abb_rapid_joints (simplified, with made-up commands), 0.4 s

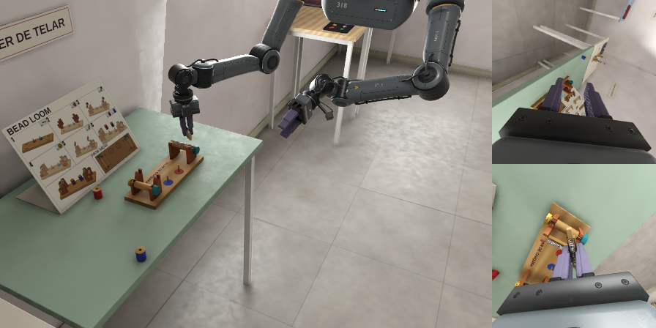R joints 24 9 23 72 8 -100 -78, 526 -466 136, 0 5 -100, -70 71 4, 13. L joints 50 11 -108 96 45 -64 -29, 480 -116 210, 83 -30 -47, 49 0 87, 41. Torso joints 702. Base. Camera 1695 310 952, -75 -35 -57, -43 90 1
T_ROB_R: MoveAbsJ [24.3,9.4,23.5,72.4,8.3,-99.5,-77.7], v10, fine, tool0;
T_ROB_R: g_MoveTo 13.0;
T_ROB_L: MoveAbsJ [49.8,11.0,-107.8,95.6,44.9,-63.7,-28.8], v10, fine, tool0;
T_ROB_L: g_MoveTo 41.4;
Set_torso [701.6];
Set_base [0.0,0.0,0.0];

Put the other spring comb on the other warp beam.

T_ROB_R: MoveAbsJ [31.3,8.3,16.9,64.5,-1.0,-97.5,-85.8], v200, fine, tool0;
T_ROB_R: g_MoveTo 0.0;
T_ROB_L: MoveAbsJ [49.8,11.0,-107.7,95.6,44.8,-63.7,-28.7], v10, fine, tool0;
